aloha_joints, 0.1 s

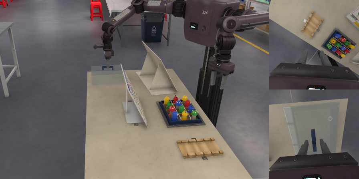R joints 92 66 -123 69 -60 11 -55, 464 -531 117, 0 0 -100, -49 -87 0, 40. L joints 135 66 -136 105 -82 15 -58, 443 382 313, 0 1 -100, -2 -100 -1, 43. Torso joints 843. Base. Camera 1451 977 840, -57 -68 -46, -78 63 3
[2.360, 1.154, -2.380, 1.835, -1.432, 0.257, -1.018, 0.39, 1.598, 1.152, -2.152, 1.205, -1.044, 0.196, -0.956, 0.36, 0.843, 0.000, 0.000, 0.000]

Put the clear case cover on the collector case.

[2.361, 1.155, -2.380, 1.836, -1.433, 0.257, -1.018, 0.39, 1.559, 1.137, -2.151, 1.186, -1.008, 0.201, -0.949, 0.00, 0.843, 0.000, 0.000, 0.000]
